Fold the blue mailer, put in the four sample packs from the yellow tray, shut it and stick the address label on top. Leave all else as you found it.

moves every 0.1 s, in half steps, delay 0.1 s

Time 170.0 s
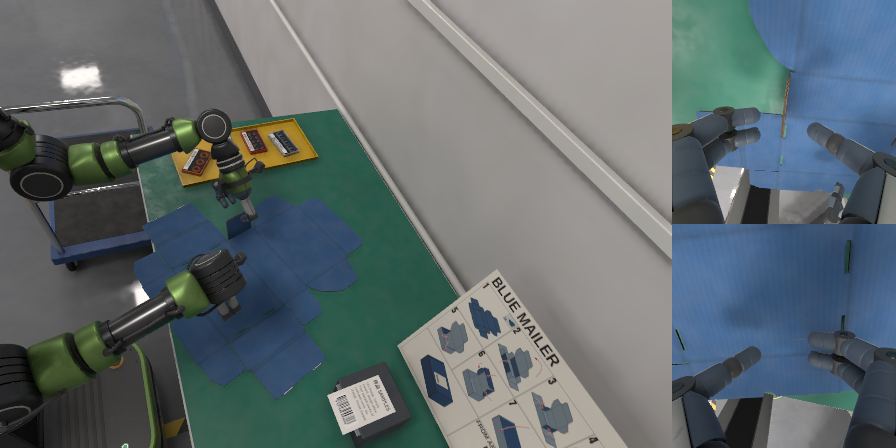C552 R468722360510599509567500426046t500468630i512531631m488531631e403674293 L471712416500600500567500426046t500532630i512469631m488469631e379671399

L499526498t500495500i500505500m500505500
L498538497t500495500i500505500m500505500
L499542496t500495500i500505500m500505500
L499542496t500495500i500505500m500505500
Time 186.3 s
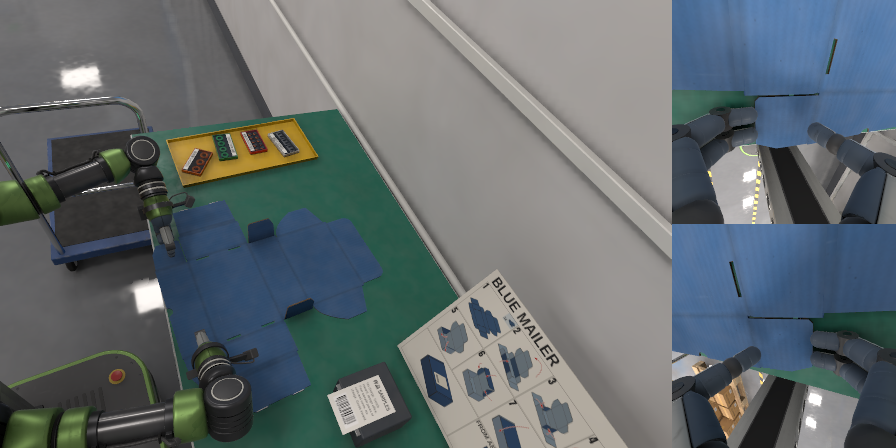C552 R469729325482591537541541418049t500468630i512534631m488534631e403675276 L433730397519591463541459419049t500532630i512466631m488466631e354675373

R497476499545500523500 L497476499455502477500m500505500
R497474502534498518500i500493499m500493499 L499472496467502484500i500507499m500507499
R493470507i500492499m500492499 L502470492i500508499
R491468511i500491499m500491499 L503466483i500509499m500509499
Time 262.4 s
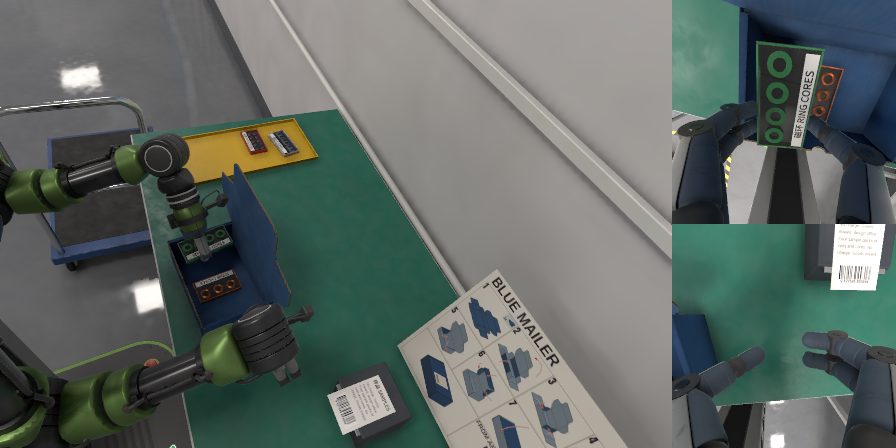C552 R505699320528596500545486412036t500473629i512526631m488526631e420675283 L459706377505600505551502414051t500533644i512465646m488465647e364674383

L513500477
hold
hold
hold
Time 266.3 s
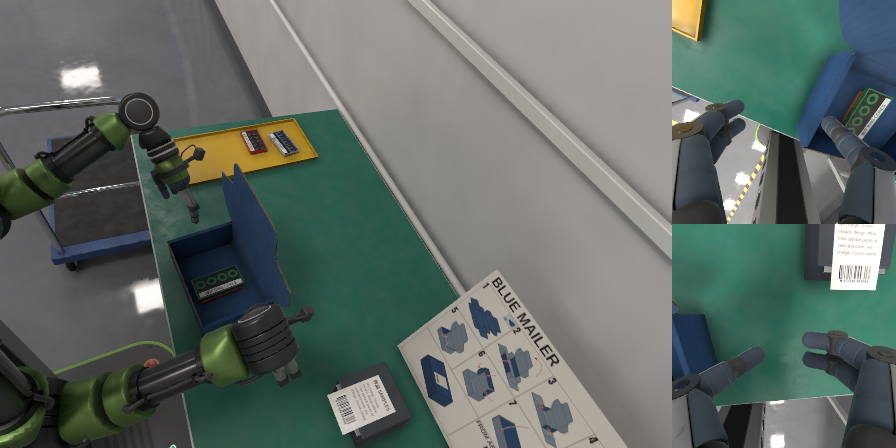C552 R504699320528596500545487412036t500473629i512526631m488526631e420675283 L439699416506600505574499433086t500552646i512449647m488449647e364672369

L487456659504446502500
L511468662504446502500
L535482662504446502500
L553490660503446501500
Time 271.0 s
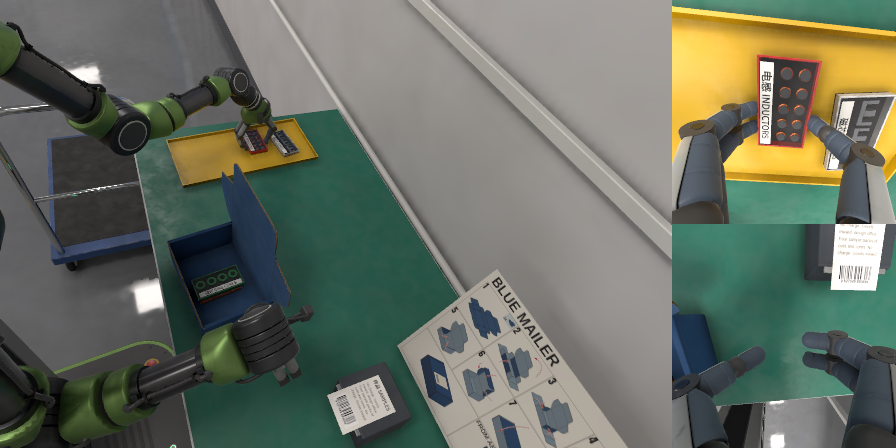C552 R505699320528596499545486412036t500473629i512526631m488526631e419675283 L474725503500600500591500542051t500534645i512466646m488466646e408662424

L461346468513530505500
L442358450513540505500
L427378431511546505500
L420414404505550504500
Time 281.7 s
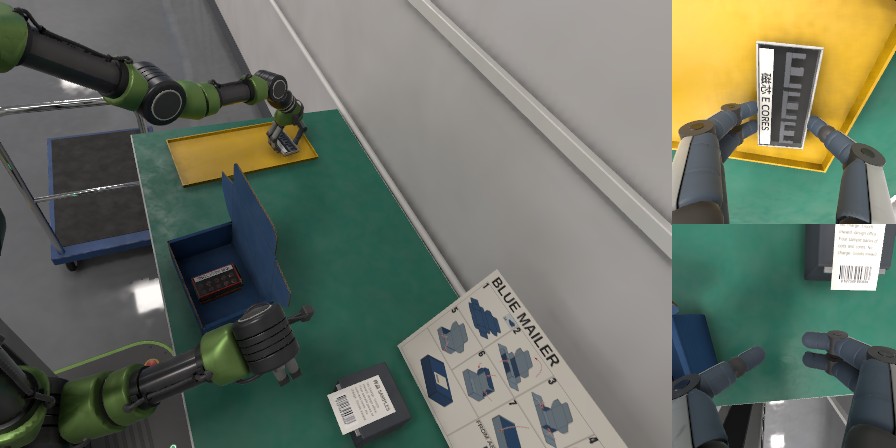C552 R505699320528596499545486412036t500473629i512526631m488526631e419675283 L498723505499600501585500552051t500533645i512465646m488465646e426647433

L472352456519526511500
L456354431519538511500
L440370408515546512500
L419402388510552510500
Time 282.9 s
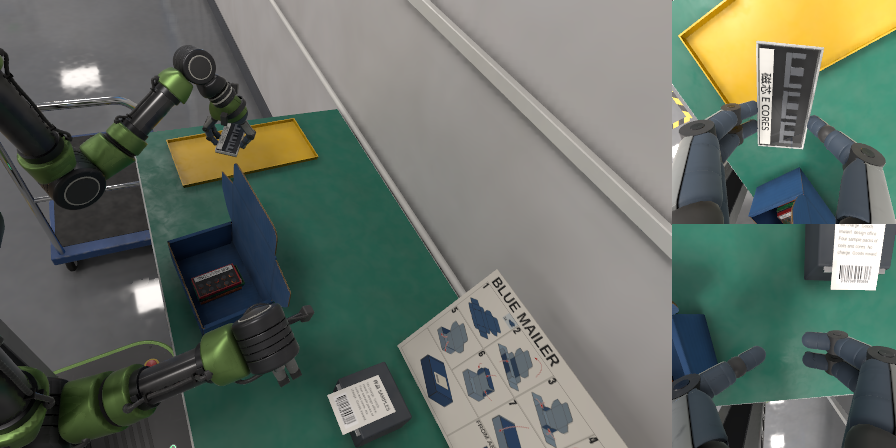C552 R504699320528596500545486412036t500473629i512526631m488526631e419675283 L457693456498599516598506479051t500533645i512465646m488465646e388674393

L379500367495554506500
L397508362493556504500
L426522352493556504500
L462536344492556503500
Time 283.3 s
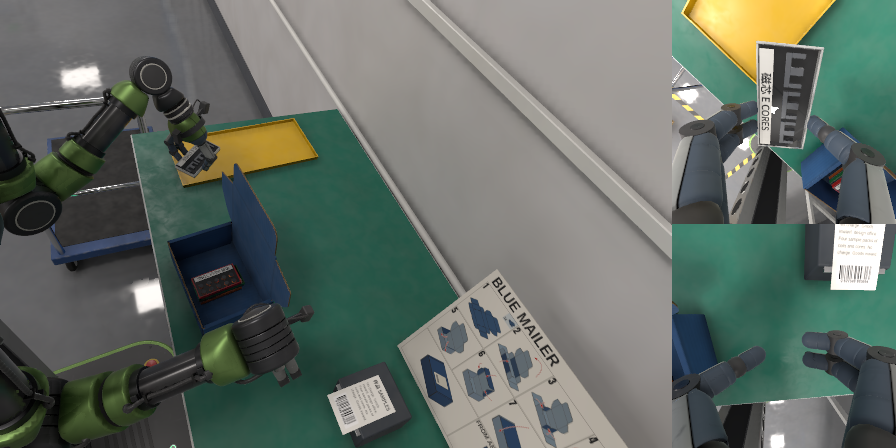C552 R504699320528596500545486412036t500473629i512526631m488526631e420675283 L439695431501599514584507447051t500533645i512465646m488465646e373674376

L495548339492556503500
L524552339492552503500
L545550342491548501500
L563540344493542500500
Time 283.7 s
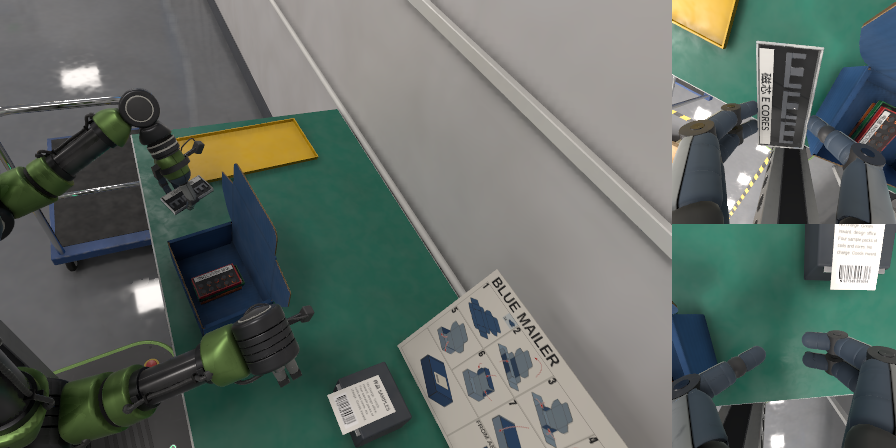C552 R504699320528596500545487412036t500473629i512526631m488526631e420675283 L441702409502599511568507427051t500533645i512465646m488465646e359672371

L578526348492534498500
L588516348491528497500
L595510351489524495500
L582508375489520495500
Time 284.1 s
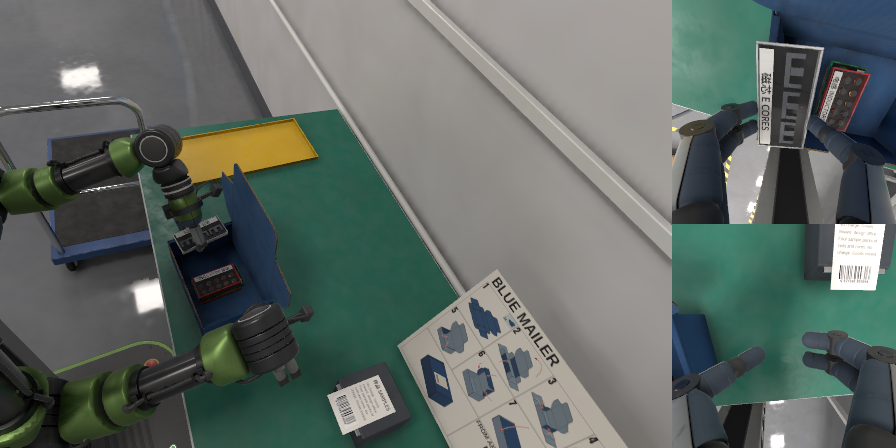C552 R505699320528596500545486412036t500473629i512526631m488526631e420675283 L456706382504600507553503415051t500533645i512465646m488465646e361673381

L553504418
hold
L507500486
hold
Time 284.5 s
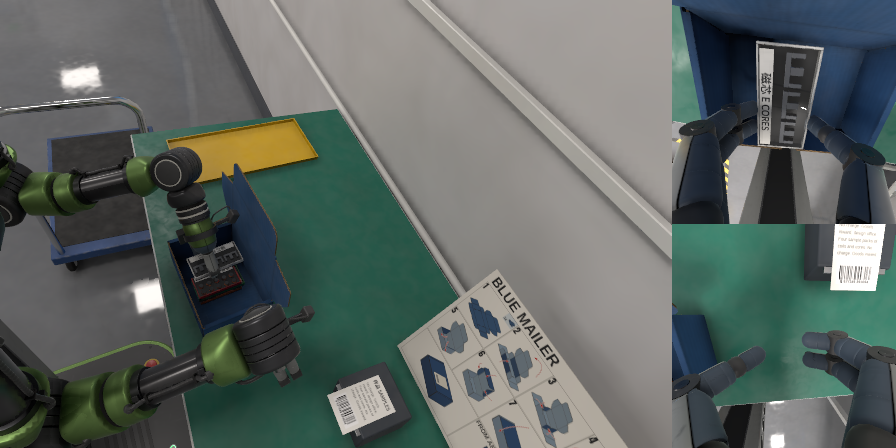C552 R505699320528596500545487412036t500473629i512526631m488526631e420675283 L461706374506600504550501413051t500533645i512465646m488465646e366674384

hold
hold
L503522493
L505544487498502501500
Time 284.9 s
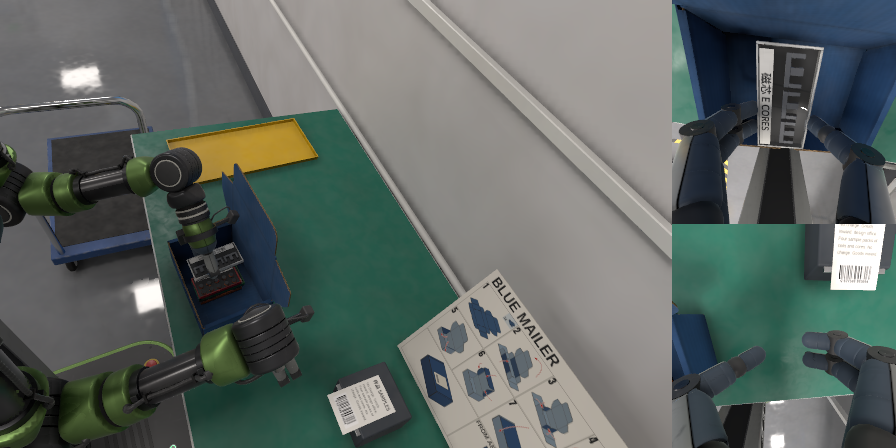C552 R505699320528596500545487412036t500473629i512526631m488526631e420675283 L461707374506600503550500413051t500533645i512465646m488465646e366674384

L506566484498502504500
L505570487496502505500
L502556492
L499538496
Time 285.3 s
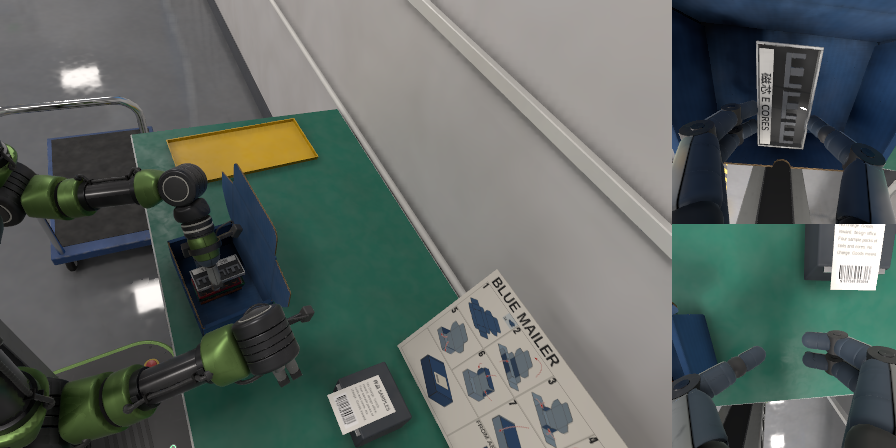C552 R505699320528596500545487412036t500473629i512526631m488526631e420675283 L462718372503600502549500413051t500533645i512465646m488465646e366674384

hold
L497508499
hold
hold
L497500499t500491499i500508499m500509499
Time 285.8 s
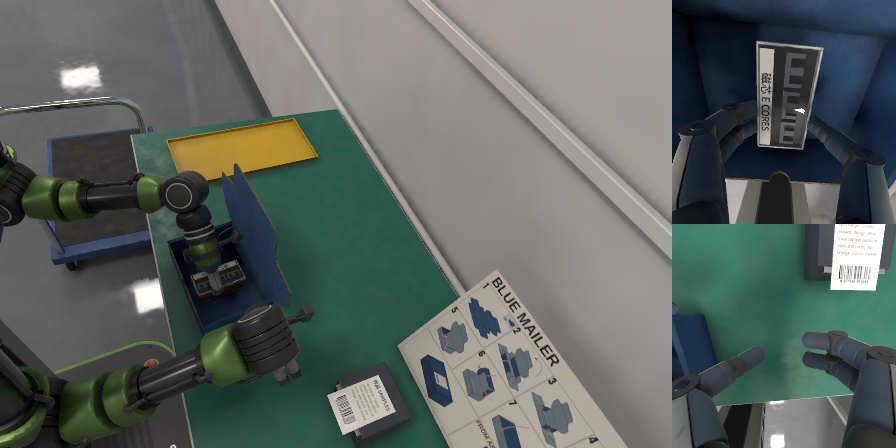C552 R505699320528596500545487412036t500473629i512526631m488526631e420675283 L462719372503600502549500413052t500534645i512465646m488465646e366674384

L497498499t500497500i500503500m500503500
L497494499t500501500i500499500m500499500
L497486499t500502500i500498500m500498500
L497456499501500497500t500503500i500496500m500496500
L495428503502500496500t500504500i500495500m500496500
L481416518504500495500t500508500i500494500m500494500
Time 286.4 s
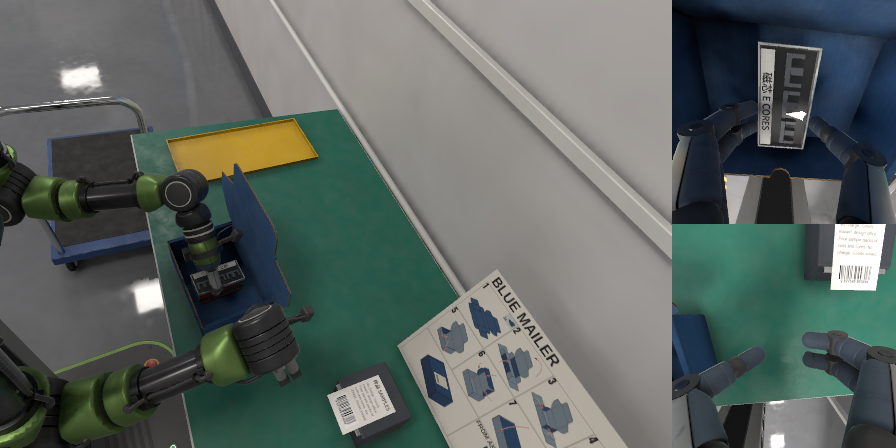C552 R505699320528596500545487412036t500473629i512526631m488526631e420675283 L462716372504600502549500413057t500537645i512462647m488463646e366674384

L464426536504500495500
L443450555504500495500
L436470565
L447486550
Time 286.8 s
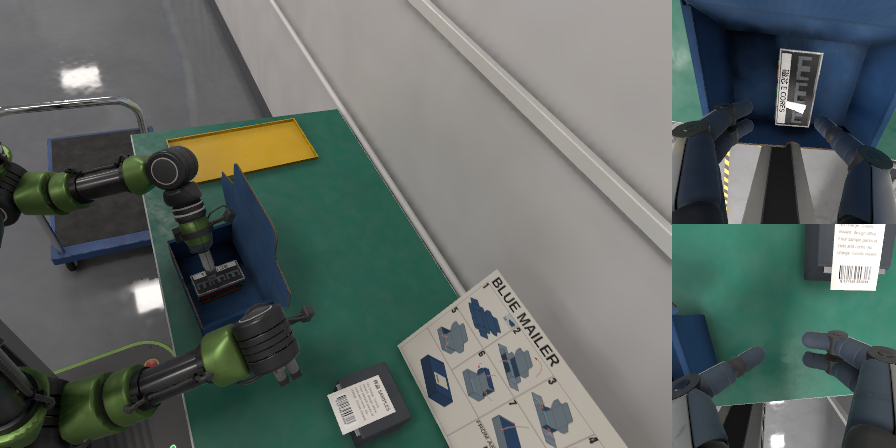C552 R505699320528596500545487412036t500473629i512526631m488526631e420675283 L455704379507600503549499413069t500544645i512458647m488458646e360673382

L469492529502500499500
hold
hold
hold
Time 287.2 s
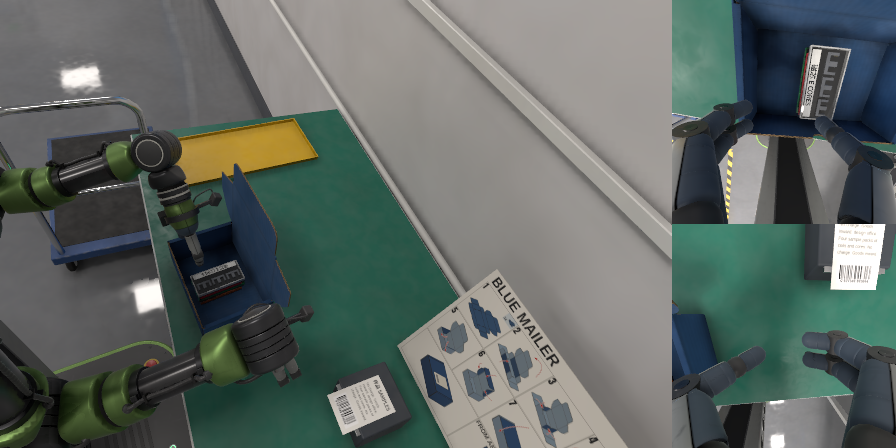C552 R505699320528596500545487412036t500473629i512526631m488526631e420675283 L451703383508600504549500413069t500544645i512458647m488458646e357672380

hold
Lt500502501i500498501m500498501
Lt500510502i500490502m500490502
Lt500520502i500480502m500482502
Lt500526500i500478500m500474500
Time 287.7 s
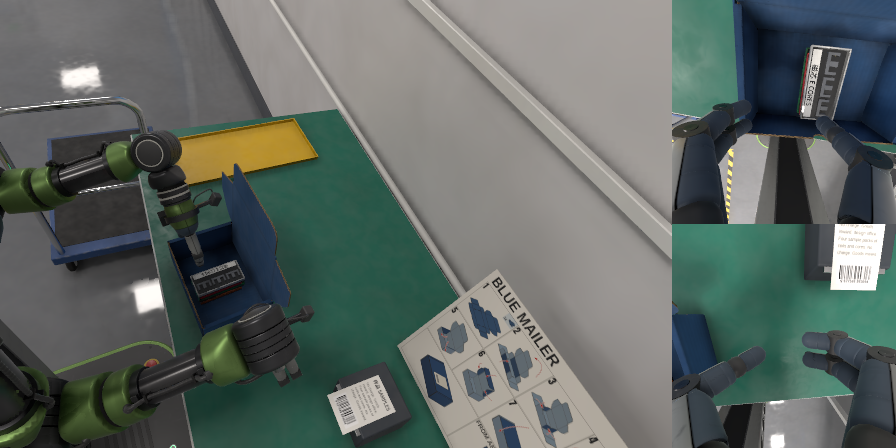C552 R505699320528596500545487412036t500473629i512526631m488526631e420675283 L451703383508600504549500413088t500553647i512448649m488449648e357672380

Lt500519499i500479498m500481499
Lt500513498i500486498m500486498
hold
Lm500496499
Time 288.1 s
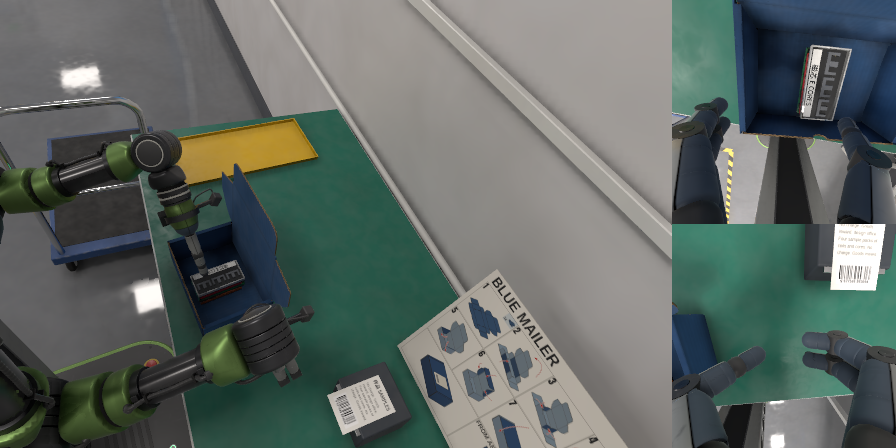C552 R505699320528596500545487412036t500473629i512526631m488526631e420675283 L452703383508600504549500413126t500574646i512427647m488429647e357672380

hold
R503502498 L495500525504506495500t500491500i500509500m500508500
R513506498 L489502573512518485500t500488500i500512500m500511500
R521508498500502500500 L481504619518526476500t500489500m500511500
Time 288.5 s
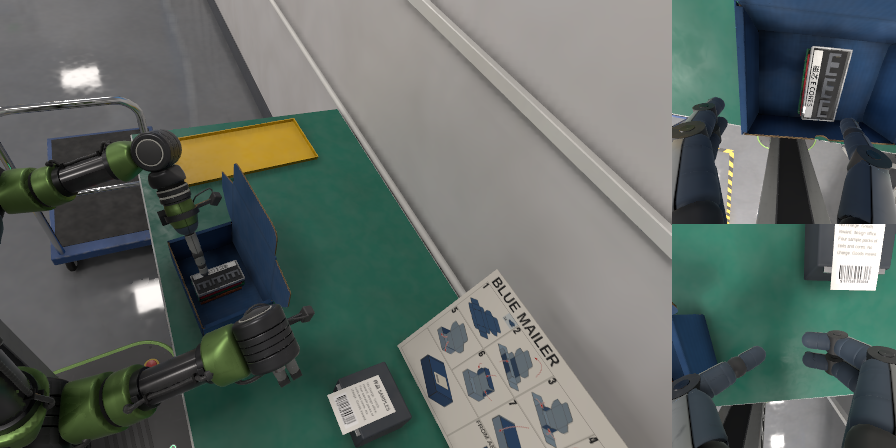C552 R505699320528596500545487412036t500473629i512526631m488526631e420675283 L451704387510599506546500411117t500568646i512434647m488434647e357672379

R526510499 L478504646520528472500t500489499i500510499m500510499
R528512498500504500500 L476504654519524468500t500489500i500510500m500510500
R530514499 L476506657518518466500t500489500i500511500m500511500
R530514499 L475506659517512464500t500488500i500511500m500511500
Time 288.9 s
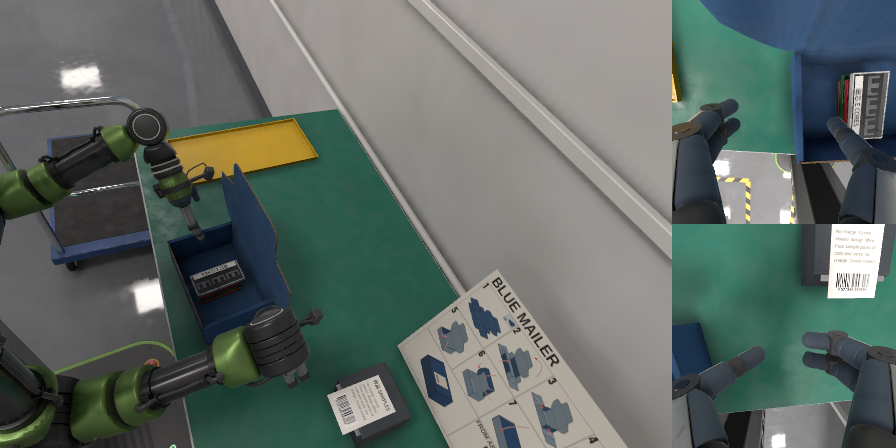C552 R511702320528596499544487411036t500473629i512526631m488526631e424675284 L448705414531594513533502405089t500553646i512447647m488448647e360672369

R530512499500502500500 L475504659517506464500t500489497i500511498m500511498
R529512497 L475504659514498464500t500489493i500511494m500511494
R529512497500504500500 L475504659514492464500t500487487i500512489m500512488
R528512498 L475506659513484462500t500487487i500513486m500512486
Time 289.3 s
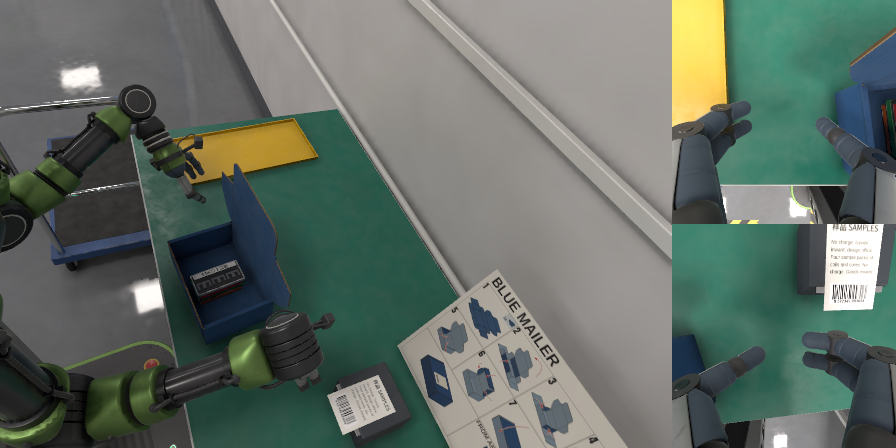C552 R516704319527596499542487410036t500473629i512526631m488526631e428675285 L445705439549585519533502406057t500538637i512463639m488463639e371673369

R528512498 L477506658513476462500t500488490i500511489m500511489
R523508499 L478504631510476469500t500499499i500499500m500499500
R513506498 L485502585507482481500t500499499i500499500m500501500
R506502498 Lt500497499i500502499m500502499
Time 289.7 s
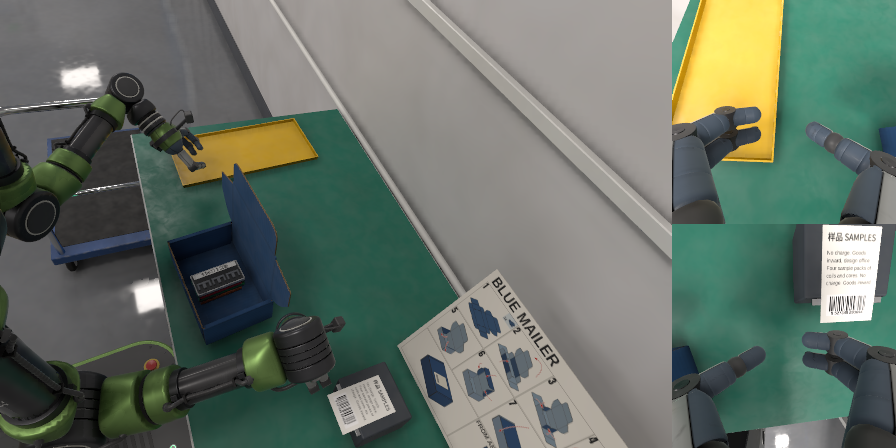C552 R519706319527596499542487410036t500473629i512526631m488526631e431675286 L443706458559575528543500410048t500532632i512467634m488467634e378675376

Lt500498498i500503497m500503497
L498498501502498499500t500498499i500503498m500502498
Lt500498500i500502499m500504499
Lt500497499i500502499m500502499
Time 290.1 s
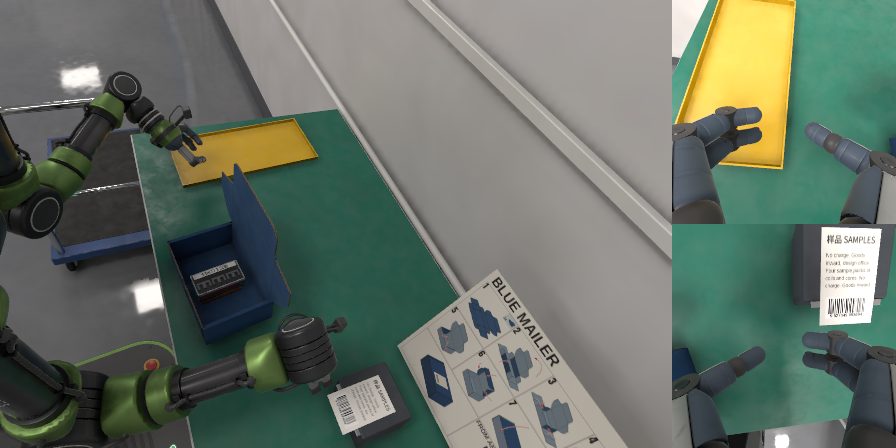C552 R519706319527596499542487410036t500473629i512526631m488526631e431675286 L442706460560574530545500411041t500529630i512471631m488471631e378675377

R497492499e500494500 L499492498t500494497i500505498m500504498e500494500
R497480499e500480500 L499480498t500498499i500502499m500501499e500482500
R497464499e500464500 L499462498t500501500i500502500m500501500e500464500
R499448498e500452500 L497448499m500500501e501452502
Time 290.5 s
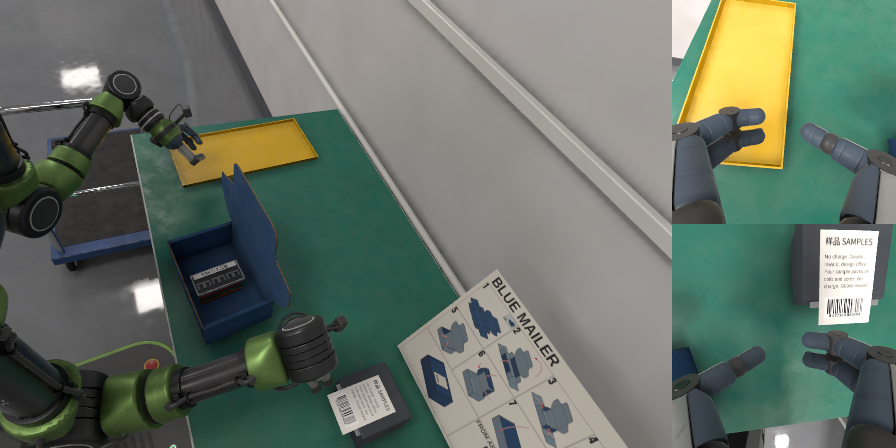C552 R519702319527596499542487410036t500473629i512526631m488526631e431673286 L443702460560574530545500411035t500526629i512474630m488474630e378672377

R499434498e503446501 L497434499t500502501e501446502
R499432498e504444502 L497432499e502444503
R499436498e503444501 L499436498e501444502
R500440500e500444500 L499442498e501444502
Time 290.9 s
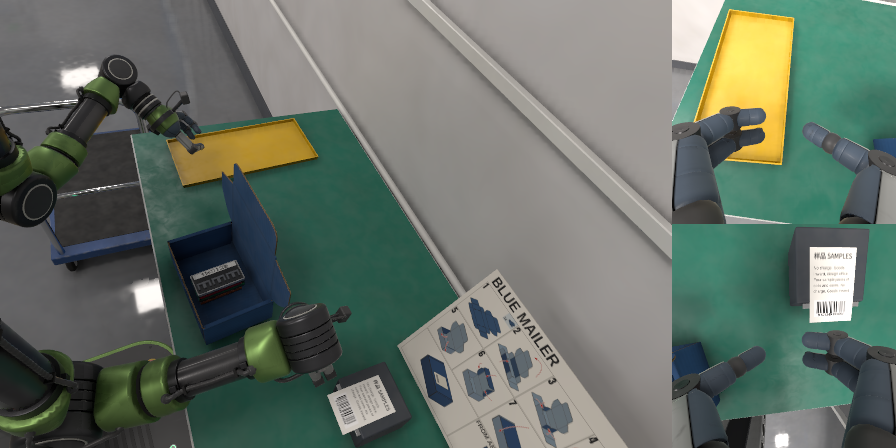C552 R519692319527596499542487410036t500473629i512526631m488526631e431664286 L442692460560574530545500411036t500527629i512474630m488474630e378664377

R500442500e500444500 L499442498e501444502
R499442498e500444500 L499442498e501444502
R499444498e500444500 L499444498e501444502
R499446498e500444500 L499444498e500444500
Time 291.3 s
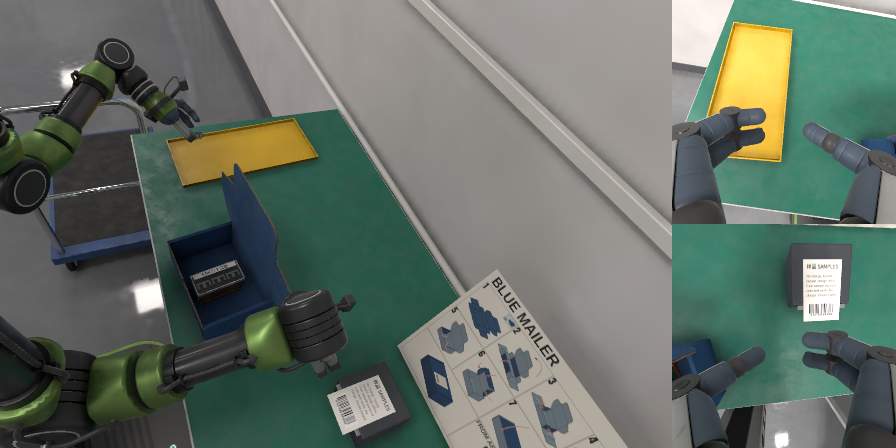C552 R519684319528596499542487410036t500473629i512526631m488526631e432655286 L442684460560574530545500411036t500527629i512474630m488474630e378655377

R497444499e500444500 L499444498e500444500
R497444499e500444500 L497444499e500444500
R497442499e500444500 L497444499e501444502
R499446498e500444500 L497446499e501444502
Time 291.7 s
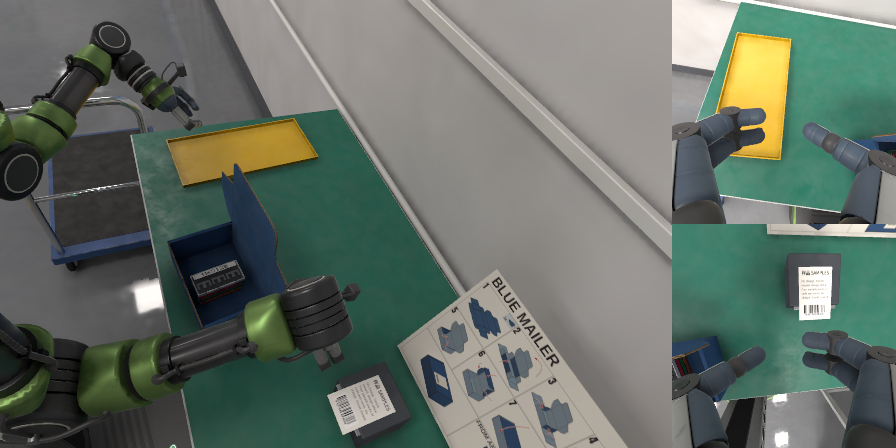C552 R519674319527596499542487410036t500473629i512526631m488526631e432646286 L442674460560574530545500411036t500527629i512474630m488474630e378646377

R499452498e497444499 L499452498e500444500
R499466498e494452499 L499464498e500452500
hold
hold
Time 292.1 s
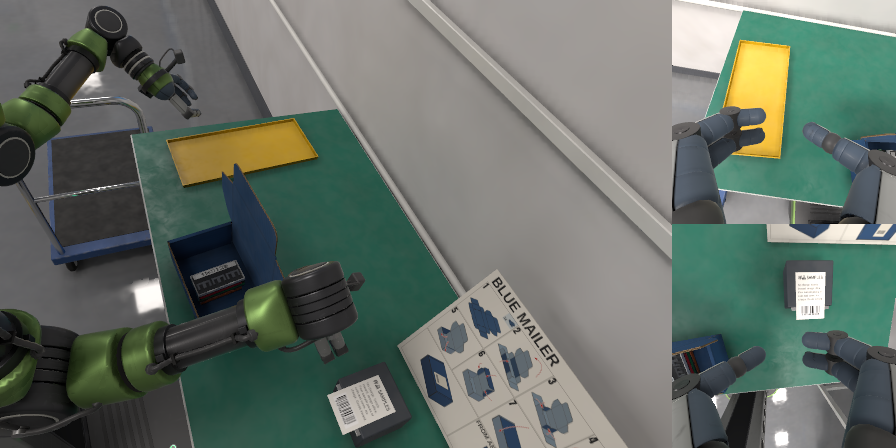C552 R519669319528596499542487410036t500473629i512526631m488526631e431638286 L442669460560574530545500411036t500527629i512474630m488474630e378638377

hold
hold
B498500501
B488501503
B472502507
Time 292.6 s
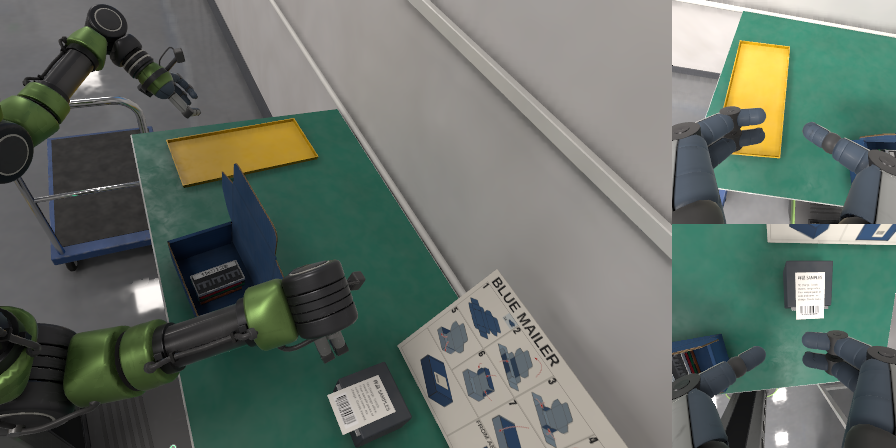C552 R519669319527596499542487410036t500473629i512526631m488526631e430638286 L441669460559575530545500411036t500527629i512474630m488474630e376637376

B457504511
B450504514
B450504514
B459503511
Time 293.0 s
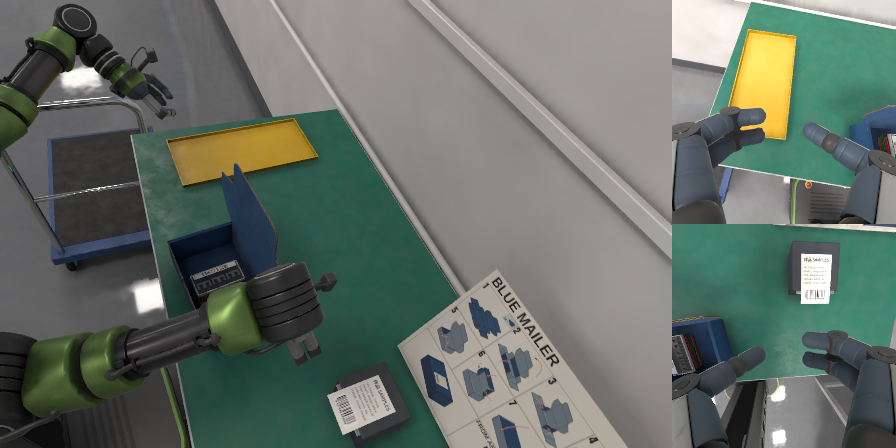C552 R502668317528596500545487412036t500473629i512526631m488526631e413638280 L421668455559574532548500412036t500527629i512474630m488474630e357637368

B474503507
hold
hold
hold
